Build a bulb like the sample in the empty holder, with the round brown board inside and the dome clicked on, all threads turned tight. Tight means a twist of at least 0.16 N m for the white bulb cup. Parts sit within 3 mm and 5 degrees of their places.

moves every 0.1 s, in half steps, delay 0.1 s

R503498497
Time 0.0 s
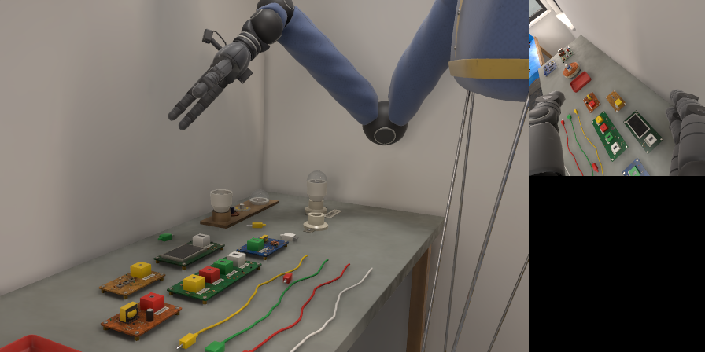C512 R459521525443563448466539585152t500408677i515590678m485590678e580536609

B500504503
B500513510
R499496493 B501525519
B501536527
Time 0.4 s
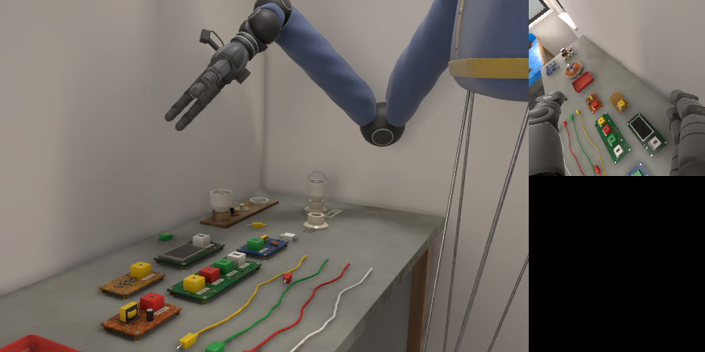C512 R458521519444563446464540584152t500408677i515590678m485590678e577536606

B501546535
B500554541
B500560545
B500562547
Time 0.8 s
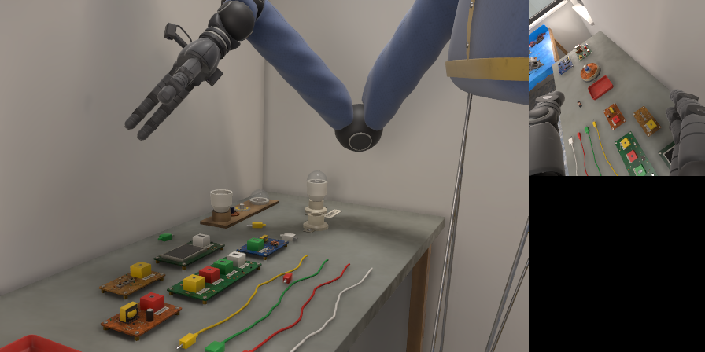C512 R446521471451563440453539579152t500408677i515590678m485590678e552536572

B500561547
B500559546
B501554542
B501546535
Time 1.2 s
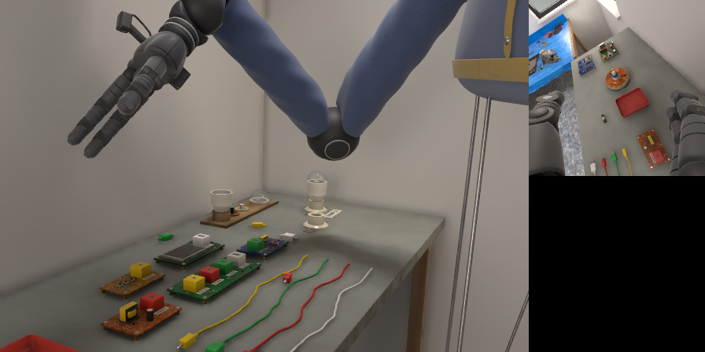C512 R443521427459563434444539573152t500408677i515590678m485590678e537536545

B501536527
B500524518
B500512509
hold
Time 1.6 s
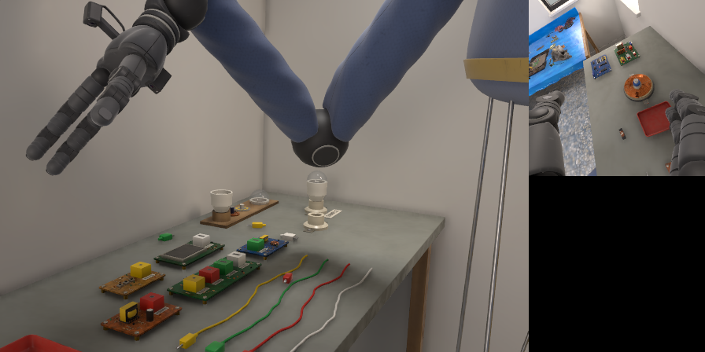C512 R443521400464563432439539569152t500408677i515590678m485590678e527536521

hold
hold
hold
hold
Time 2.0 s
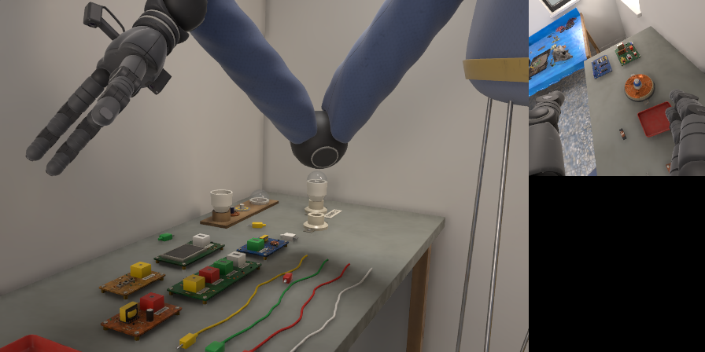C512 R443521401464563431438539568152t500408677i515590678m485590678e527536521

hold
hold
R503498500
hold
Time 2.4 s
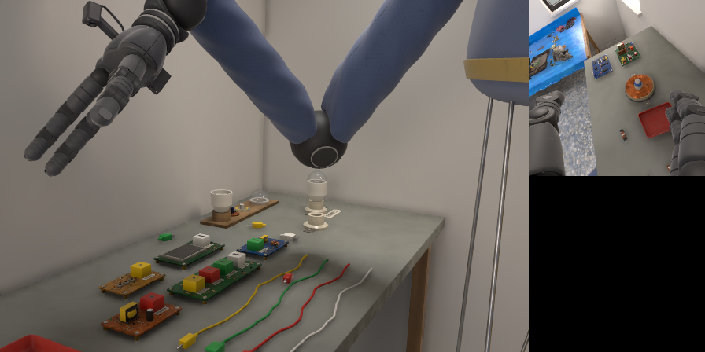C512 R443521401464563431438539568152t500408677i515590678m485590678e527536521

Rt500501500i500499500m500499500
R503498506501502499500t500510500i500490500m500490500e501486524
R507500519503504497500t500512500i500488500m500488500e500468555
R509504533504504496500t500511499i500489499m500489499e502454578
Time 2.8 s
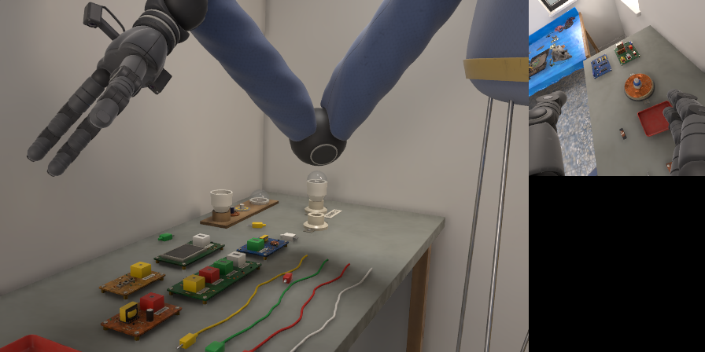C512 R443521403464564433440539570141t500417677i515581679m485581679e526532526

R512508544503506494500t500508499i500490499m500490499e508448584
R513510565506510492500t500506500i500489500m500489500e518450585
R516516590509514489500t500506500i500488500m500488500e531454581
R519520604509518486500t500506500i500488500m500488500e543456577
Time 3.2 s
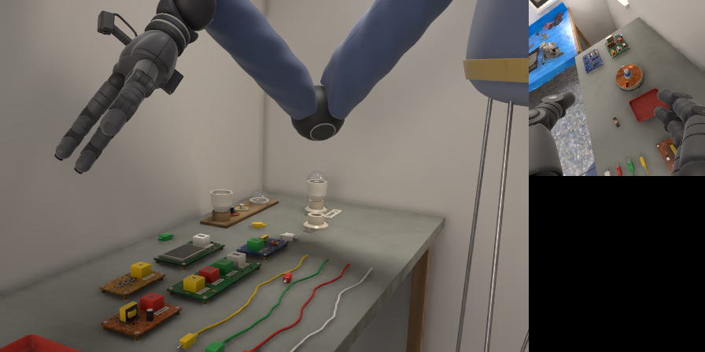C512 R445524415463569437447539575121t500425677i515569678m485569678e528524540

R520522608512520486500t500507500i500488500m500488500e548454579
R520522611512520486500t500508500i500488500m500488500e549450578
R517522611512520486500t500509500i500488500m500488500e552450575
R519522609512520489500t500509500i500495500m500495500e555450569
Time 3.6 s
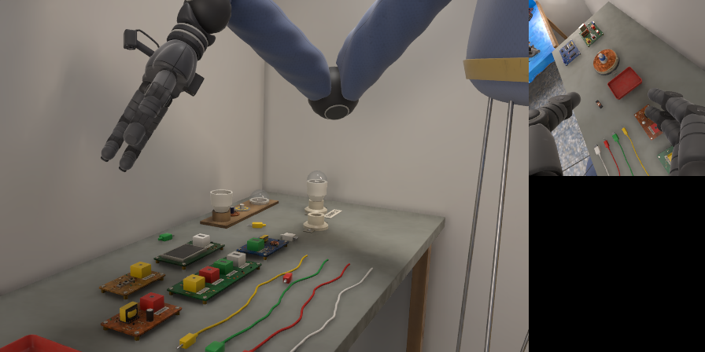C512 R449530444462578450465538586094t500436677i515553678m485553678e541511561

R520522611513522490500t500509500i500495500m500495500e558448566
R520522611513522490500t500509500i500496500m500496500e561444564
R519520609513522490500t500510500e561442561
R519520609512522492500t500501500i500497500m500497500e562442557
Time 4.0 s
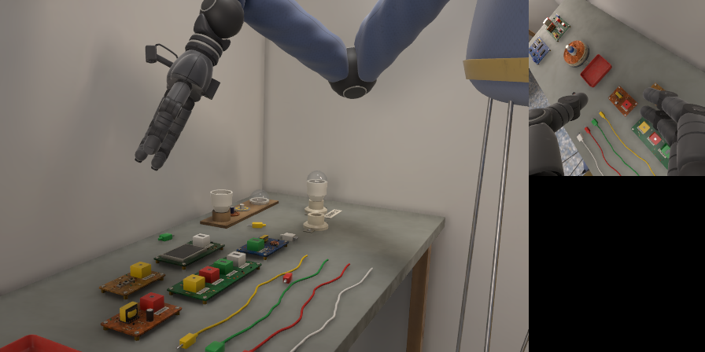C512 R453536470461585464483532593078t500447677i515548678m485548678e554499575

R520522611512522492500t500511499i500489499m500489499e564442552
R519522612513524493500t500503500i500499500m500499500e564442547
R517522611511524495500i500502500m500502500e563442540
R519522607511524495500e563448537
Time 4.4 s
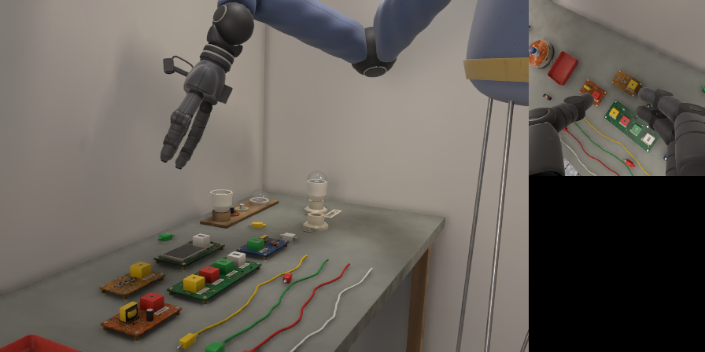C512 R457541496461589478502525597069t500453677i515544678m485544678e568486586

R519520607513524496500e562458530
R519520604511522497500e563470520
R517520602511522497500e560480514
R517520602513524499500e559492507
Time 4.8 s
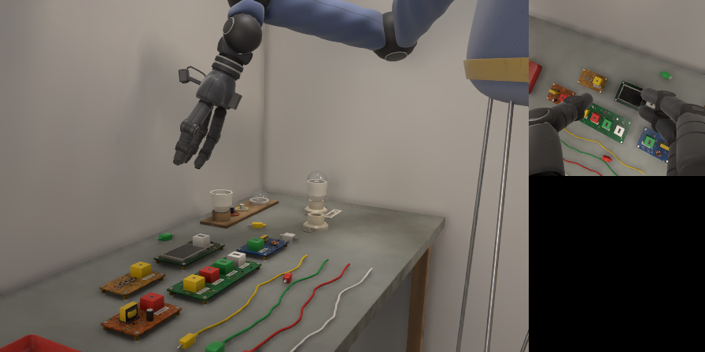C512 R461547520461592491519517597072t500452677i515546678m485546678e581478591

R517522605511524500500e561504500
R519524609511524500500e564514494
R519524612513526502500e562520490
R519524612514526503500e560524487
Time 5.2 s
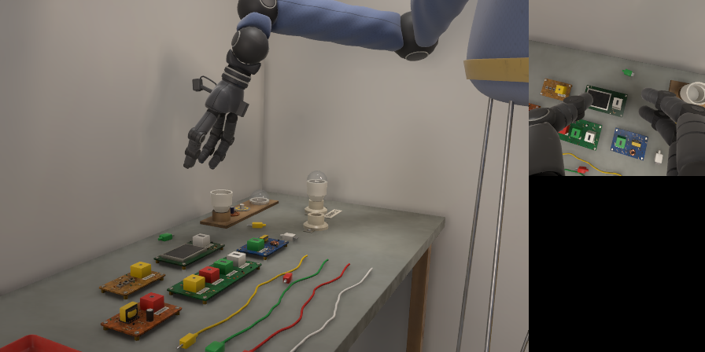C512 R464552542460592504534511593072t500452677i515546678m485546678e591479591

R520526611514526503500e557528484
R519528609514526503500e554530481
R519530604513524505500e553534477
R518534591511522506500
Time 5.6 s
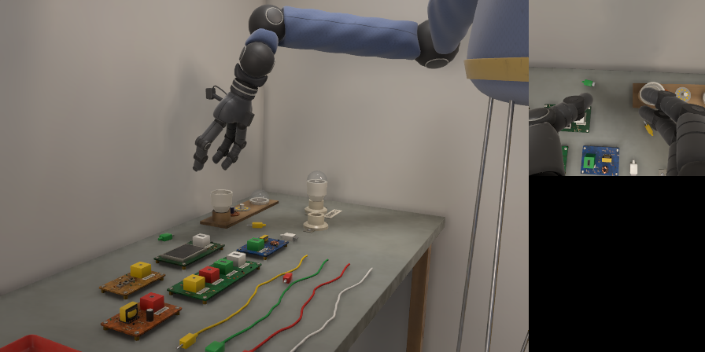C512 R469559571461590521553503585072t500452677i515546678m485546678e606485587

R512534574511520506500
R509532553510516504500
R508528528506510503500
R505518511503506503500
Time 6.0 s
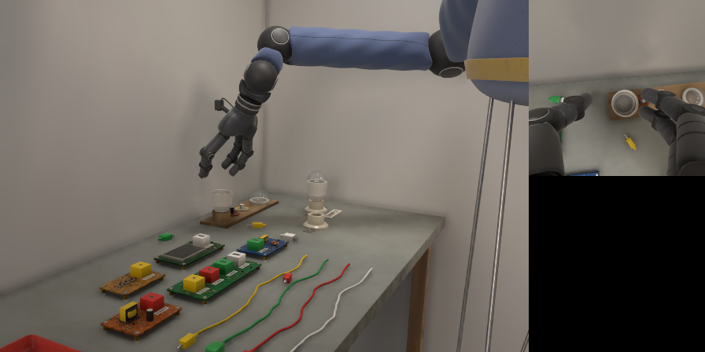C512 R471566584462587530562500578072t500452677i515546678m485546678e610489584

R503506503
hold
hold
hold
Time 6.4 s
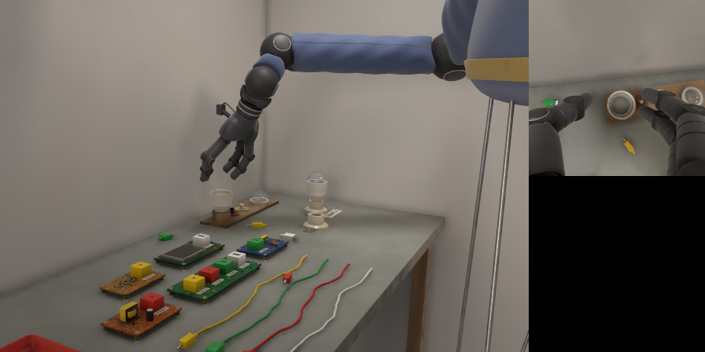C512 R471568585461587531563500577072t500452677i515546678m485546678e612491583

hold
R503494494
R502494493
hold
hold
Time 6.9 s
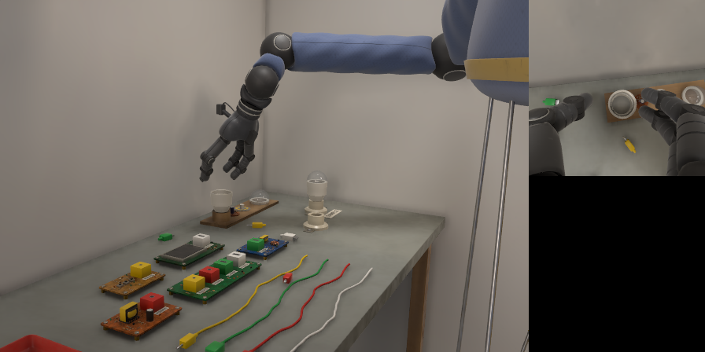C512 R471568584461587531563500577072t500452677i515546678m485546678e612491583

R508518506503500500500t500502500i500499500m500499500
R514542512t500503500i500498500m500498500e524524482
R512556510t500507499i500495500m500495500e523516486
R507560504t500503499i500498500m500498500e507478510
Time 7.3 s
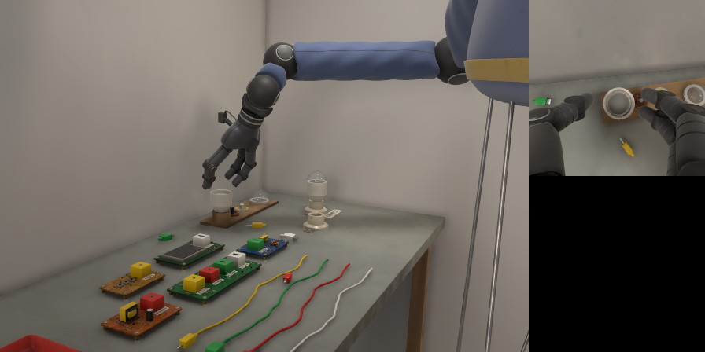C512 R472574586462587532563500577069t500454677i515545678m485545678e614493581

R503550500t500499500i500501500m500501500e492452527
R503534497i500502500m500502500e487452527
R503516497e491470517
hold
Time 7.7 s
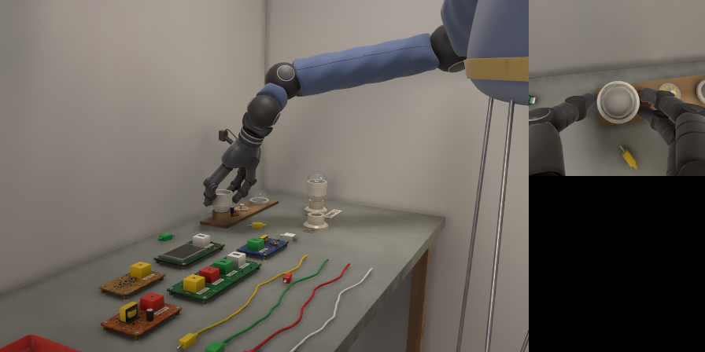C512 R473585587462586533564499577067t500455676i515544678m485544678e613484586

hold
R503496497t500504500i500496500m500496500
Rt500512500i500488500m500488500
Rt500512500
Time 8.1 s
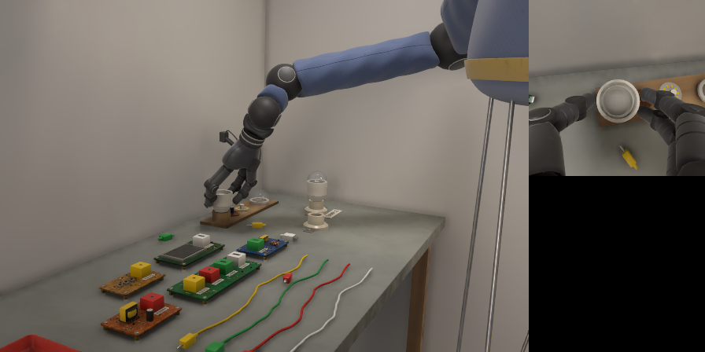C512 R473585587461586532563499577059t500459677i515540678m485540678e613484586

Rt500502500i500498500m500498500
Rt500506498i500496499m500496499
Rt500511497i500491498m500493498
Rt500514497i500489498m500490498
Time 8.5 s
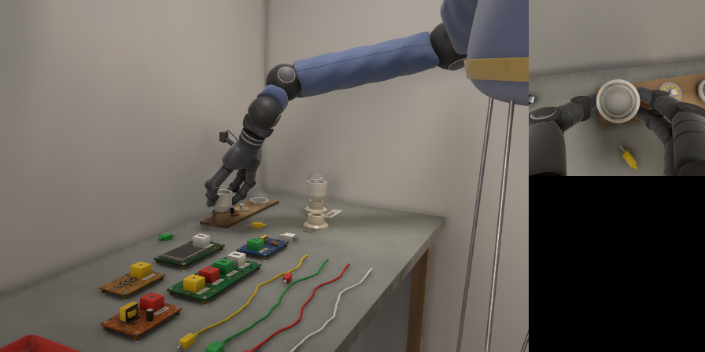C512 R473585587461586532563499577049t500464676i515536678m485535678e613484586

R501496499t500512497
Rt500513497i500489498m500489498
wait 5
R503496500
hold
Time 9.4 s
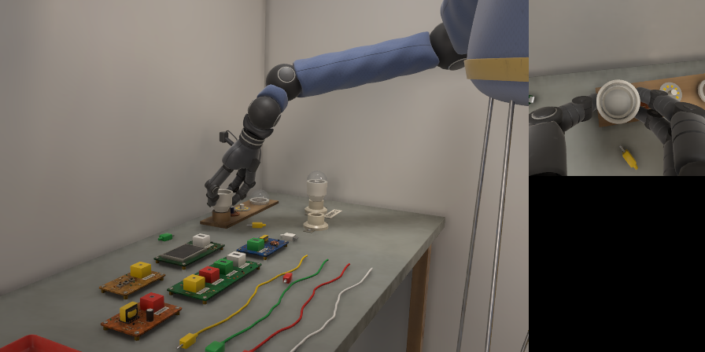C512 R473585587461586532563499577047t500465676i515534678m485534677e613484586

R501496499
hold
R501492499
R501476499
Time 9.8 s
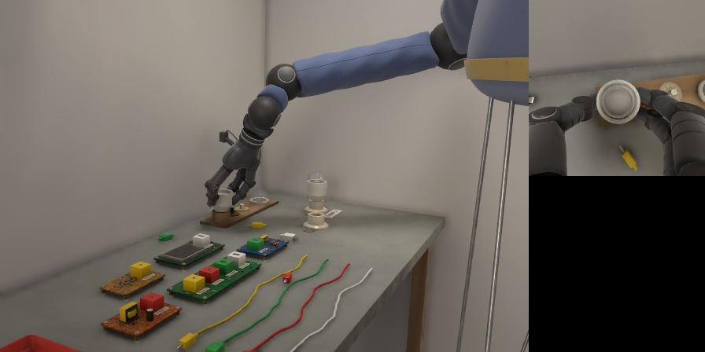C512 R473585587461586532563499577046t500465676i515534678m485534677e613484586

R503458497
R511456497499504499500
R523462498499506499500
R551472498497510497500e537500492
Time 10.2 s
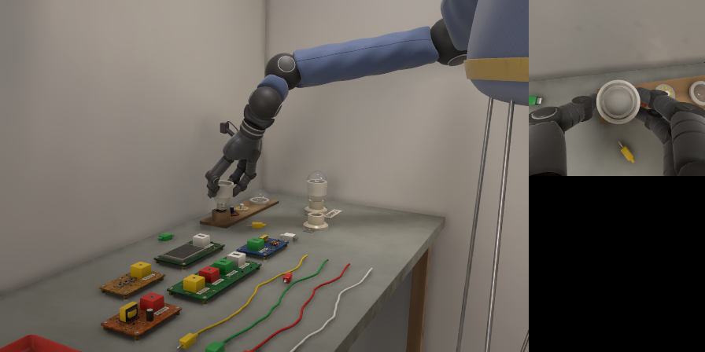C512 R474577587462587532565500576046t500465676i515534678m485534677e614481588

R579480499494514497500e558506483
R598488498494518497500e574506479
R609494498496518496500e583504474
R610496500497518497500
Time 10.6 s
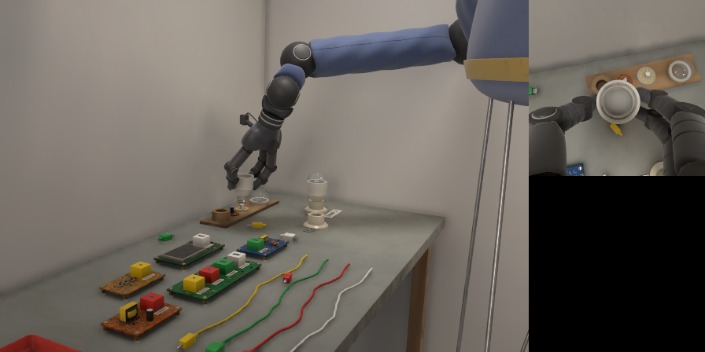C512 R489574587466588533572502570046t500465676i515534678m485534677e626481584

R605500500497518497500e583504465
R588502499499516496500e570536452
R571504499499514496500e555546450
R547508497497510497500e533526468
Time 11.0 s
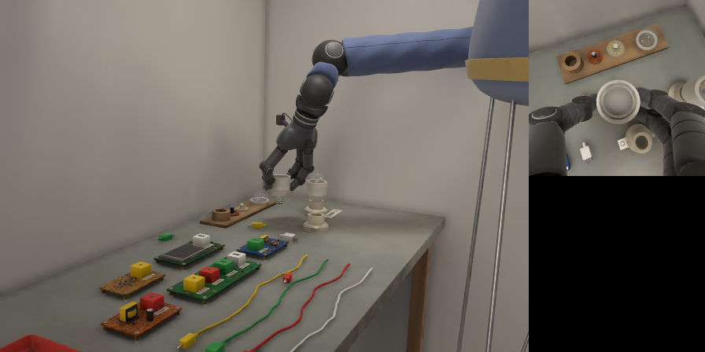C512 R512574587472590534580502560046t500465676i515534678m485534677e645485575

R526510498499506499500
R510506499
R501500499501502499500
hold
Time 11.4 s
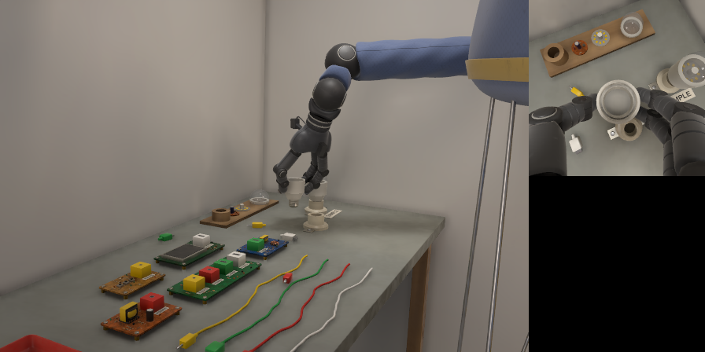C512 R519576587475590535583502556046t500465676i515534678m485534677e651488570

hold
hold
R500498497
R499500496
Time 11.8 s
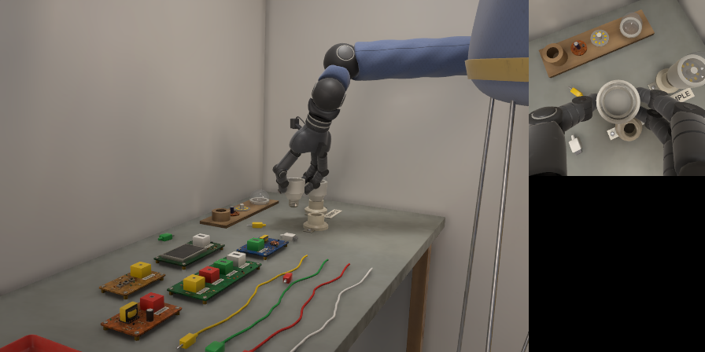C512 R519576587475590535583501555046t500465676i515534678m485534677e650488571

hold
hold
hold
R517498489
R536498480503500500500e548528457
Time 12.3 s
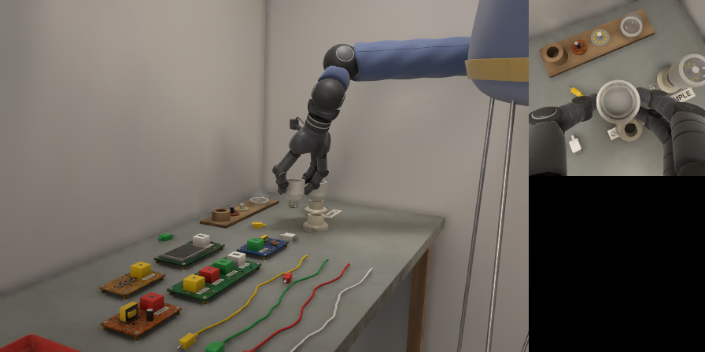C512 R519576587476590535583501555046t500465676i515534678m485534677e650488571

R552498473504500502500e567534436
R556500469506500503500e574522435
R546504476e564532431
R533510482e548534440
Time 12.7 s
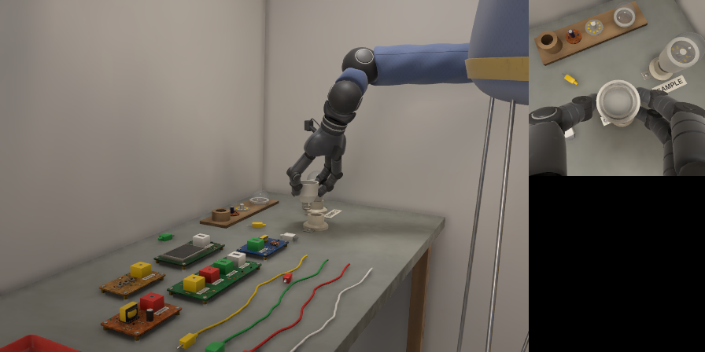C512 R529577581475589537583500556046t500465676i515534678m485534677e662492560

R516514490501500501500
R503518497
R496516498
R497514497t500510498i500492499m500492499
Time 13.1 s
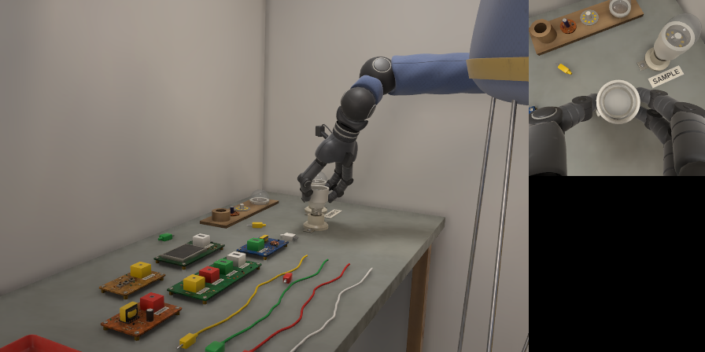C512 R534580579474589538583501556046t500465676i515534678m485534677e669498550

R500506497t500503500i500497500m500497500
Rt500499500i500501500m500501500
Rt500498500i500502500m500502500
Rt500498500i500503500m500503500
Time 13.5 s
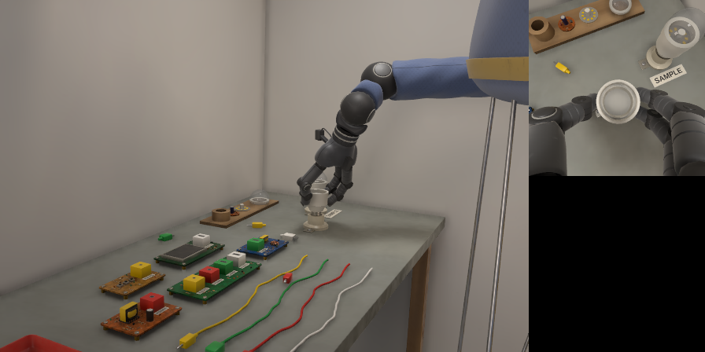C512 R534582579474588538583501556049t500464676i515536678m485535678e670499549

Rm500502500
Rt500497500i500503500m500503500
R499498499499494496500
R499496499499488490500t500497500i500502500m500502500
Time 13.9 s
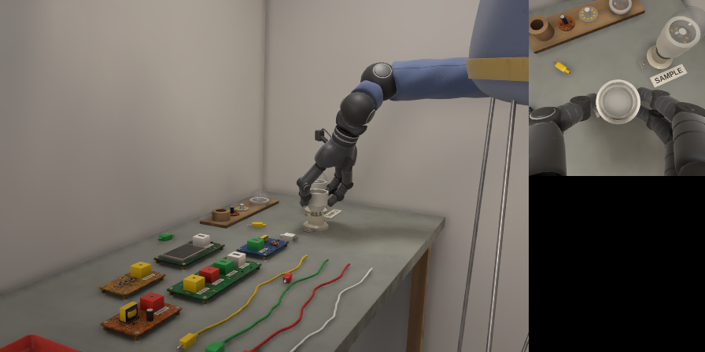C512 R534582579474589538583500556055t500461676i515538678m485538678e669498550

R497496500498476483500t500498500m500502500
R497496500493466476500t500498500i500501500e449454574
R496496501491460473500i500501500
R496496501489458474500
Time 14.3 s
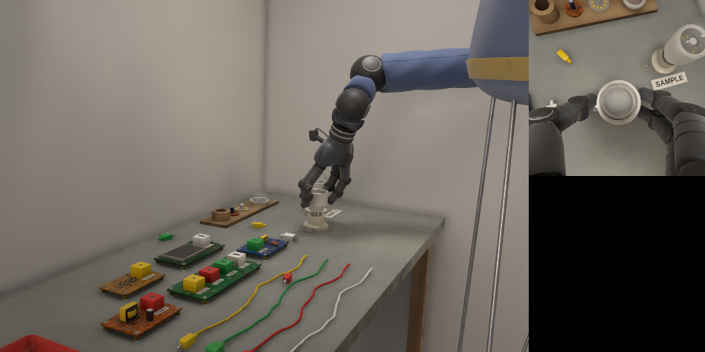C512 R534582580478592532572493570058t500459676i515540678m485540678e663491560

R497496500489456474500
R497494500489454477500
R497494500488454478500
R499494501486458480500
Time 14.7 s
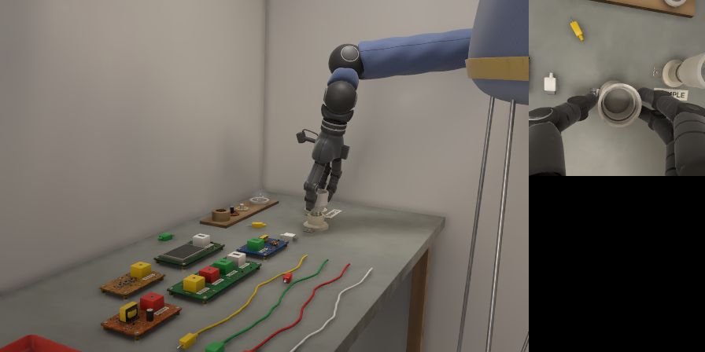C512 R533582580488598517538489592059t500458676i515540678m485540678e649478577

R497494503489470486500e451432553
R497498503495480491500e450396561
R501502501500500500500
hold
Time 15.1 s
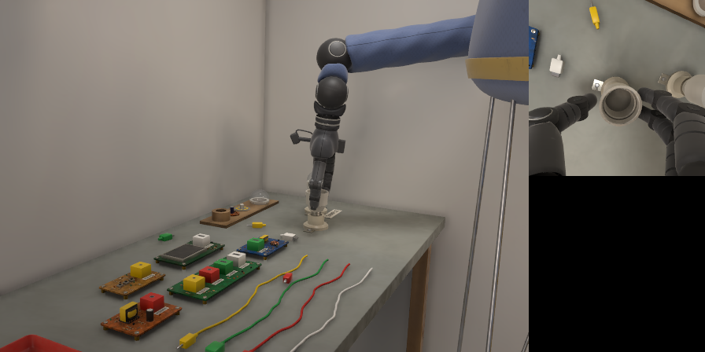C512 R533581580492599511524491597060t500458676i515540678m485540678e645475580

hold
hold
hold
R501498499497540506500t500494500i500506500m500506500
R501498499493580510500t500485500i500515500m500515500
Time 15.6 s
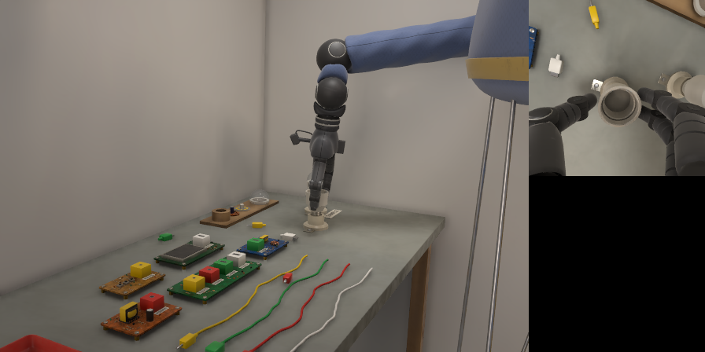C512 R533581580493599511524491597060t500458676i515540678m485540678e645475580

R500496497491592511500t500483500i500517500m500517500
R500494497493594510500
R499496496494576508500m500506500
R499498496497536503500
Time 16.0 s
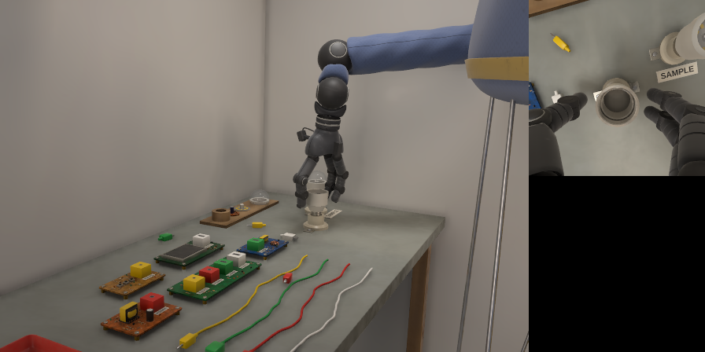C512 R533581580492599510583501555093t500441676i515557678m485557678e647482576

R500498497500508500500
hold
R499498499500500500500
hold
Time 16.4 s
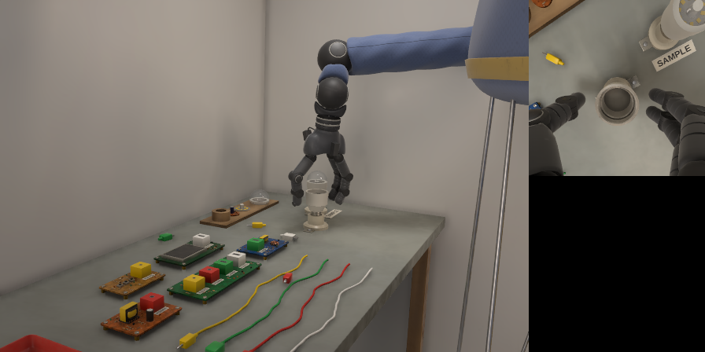C512 R533581580492599510588502548095t500440676i515558678m485558678e647482576

hold
R499496499 B501501499
R496496498500498500500 B501502497
R493498498e493510498 B502503496
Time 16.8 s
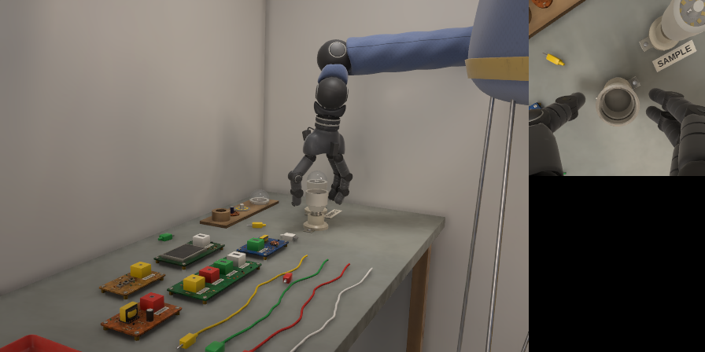C512 R533581580492599510588502547095t500440676i515558678m485558678e646482576

R490498498500498500500 B503503495
R489498500500496500500 B504504493
R487498501 B504505491
R486498500500496500500 B505506490
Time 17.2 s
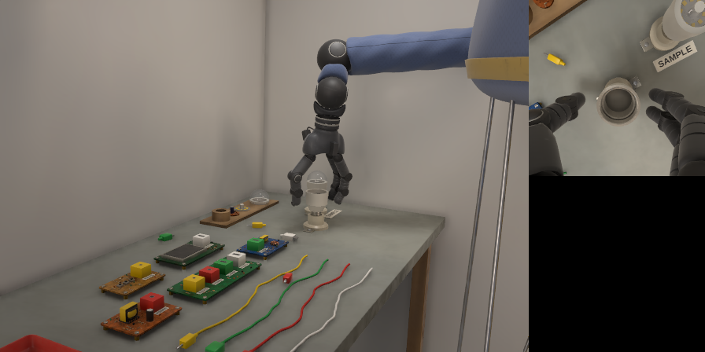C512 R533581580492599510588502548095t500440676i515558678m485558678e646482574

R484496501 B506507489
R482496501501496499500 B506508488
R479496501501494499500 B507509487
R476496501501494501500 B508509486
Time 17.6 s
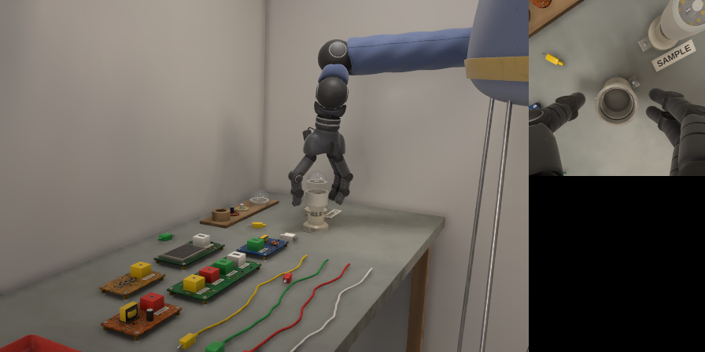C512 R533581580493599510588501548095t500440676i515558678m485558678e646482571

R476498501501494501500 B508509485
R477498502500494500500 B508510484
R474498502500494500500 B509511483
R472496502500492500500 B510511482
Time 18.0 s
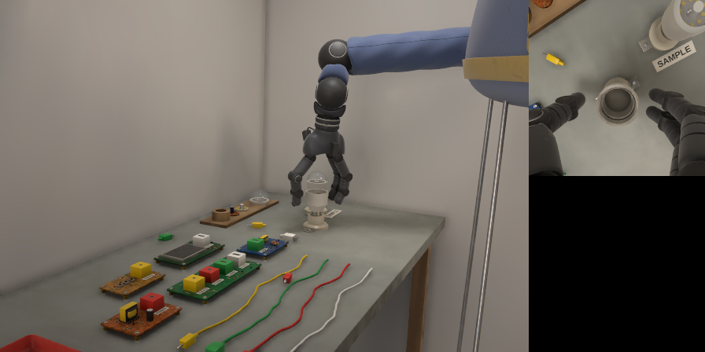C512 R533581580492599511588502548095t500440676i515558678m485558678e646482568

R472496502500492500500 B510511481
R472498502500492500500 B510512481
R470498501500492500500 B510512481
R470496501500492500500 B510512480
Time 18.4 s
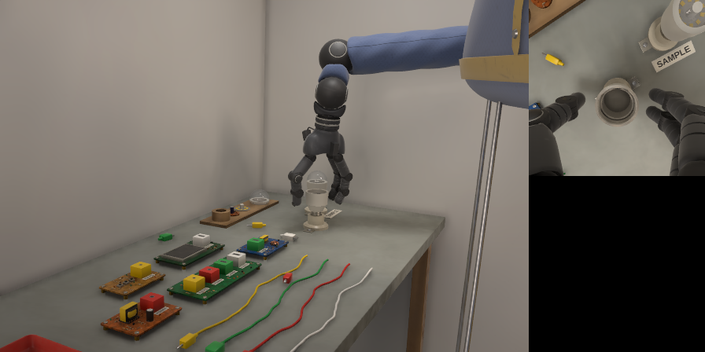C512 R533582580493599511588502548095t500440676i515558678m485558678e646481563

R470496504500492500500 B511513479
R470496504500492500500 B511513480
R469496502501492501500e476506509 B511513480
R470496504501492501500e477508508 B511513480
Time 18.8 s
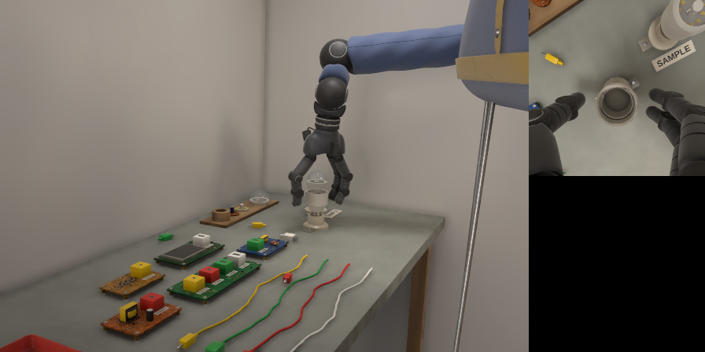C512 R533581580493599511588501548095t500440676i515558678m485558678e645480558

R472498502500492500500 B511512480
R472496502500492500500 B510512480
R470496504500492500500 B510512480
R473496501500494500500 B510512481
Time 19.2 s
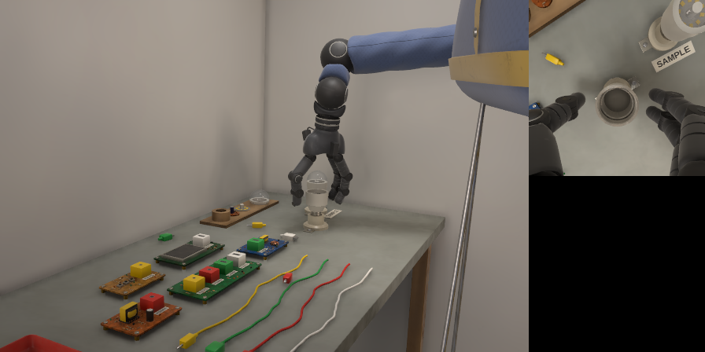C512 R534581580493599511588501548095t500440676i515558678m485558678e645479554

R473496501499494501500 B510511482
R473496501500492503500 B509511482
R474498502501492501500 B509511483
R479498501500494500500 B509510484
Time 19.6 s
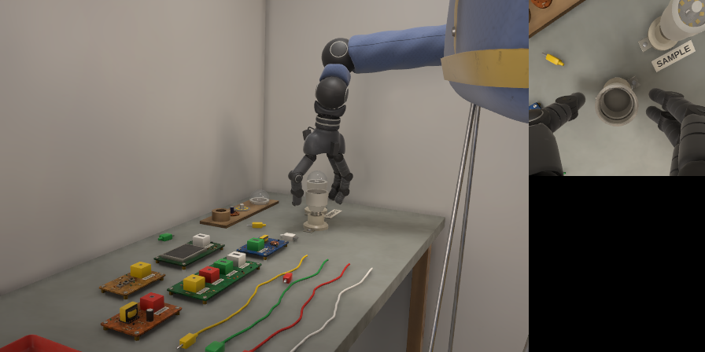C512 R534582580492599510588502548095t500440676i515558678m485558678e644478550

R480496502500494500500 B508509485
R480496502500494500500 B507509486
R482496501500496500500 B507508487
R484496498500496500500 B506507488
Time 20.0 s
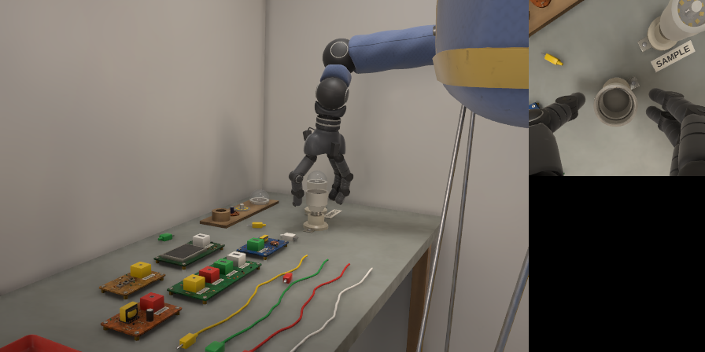C512 R534582580492599510588502548095t500440676i515558678m485558678e643477547

R486494500501496501500 B505507490
R489496500501496501500 B505506491
R490496498 B504505492
R492496500500498500500 B503504493
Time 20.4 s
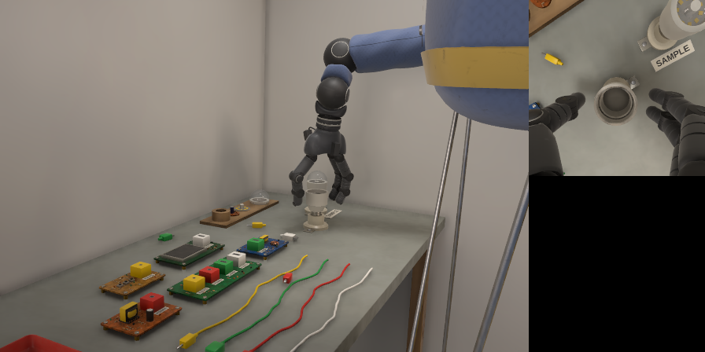C512 R534581580492599511588502547095t500440676i515558678m485558678e644476545

R493496498 B503503495
R496498498500498500500e494508500 B502502496
R499498499 B501502497
hold
